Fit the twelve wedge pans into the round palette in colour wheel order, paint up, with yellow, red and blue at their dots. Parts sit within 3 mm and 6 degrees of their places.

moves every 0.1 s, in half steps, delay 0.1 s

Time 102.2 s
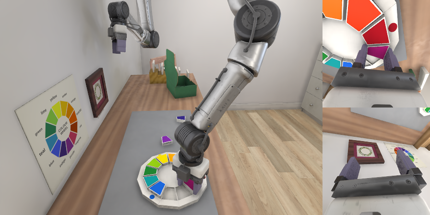C527 R450541473492596472543478412094e482536551 L519623351500600500579500439043e561512377

L500504500500500500515
hold
hold
hold
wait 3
L500500500
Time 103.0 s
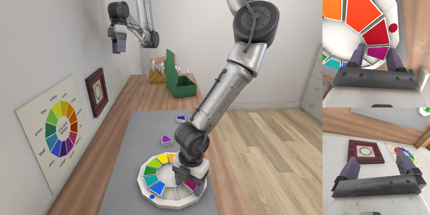C527 R450541473492596472543478412094e482536551 L519624351500600500579500439058e561512377

L500496500
L500486500
L500474500
L501462503
L494460518500504500500
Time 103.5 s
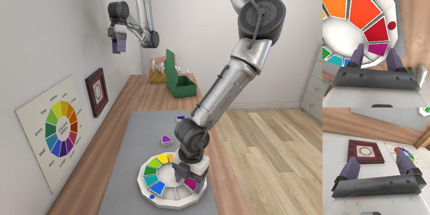C527 R450541473492596472543478412094e482536551 L519619351500600500579500439058e563510376

L489470540500512500500
L481482565500518500500
L473492586502524501500
L472498597502526501500e499510509
L469500602500528500500
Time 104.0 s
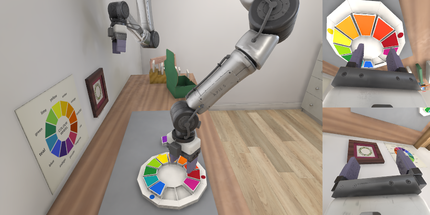C527 R450541473492596472543478412094e482536551 L514613367500600500569500428058e569507375

L467500601500528500500
L469502602500528500500
L470500600500528500500
L470500603500528500500
L470506596500526500500
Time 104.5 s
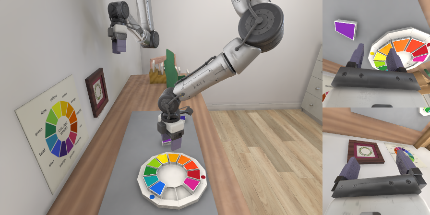C527 R450541473492596472543478412094e482536551 L506613395500600500547500412058e567513381

L473512586500524500500
L479516564500518500500
L490518538501510498500
L496516514502504501500
L499510502
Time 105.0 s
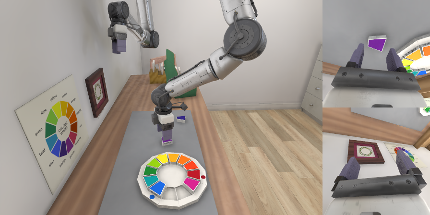C527 R450541473492596472543478412094e482536551 L500617413500600500532500405058e561521389

L500506500500500500500
hold
hold
hold
L500508500
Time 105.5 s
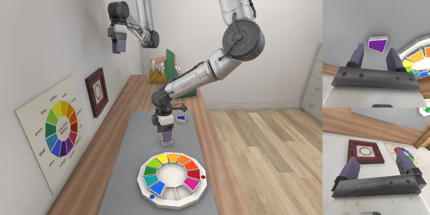C527 R450541473492596472543478412094e482536551 L500618413500600500532500405058e560522390

L499516502e487504502
L499524502
L498526499500500500490
L502520501
L500512500
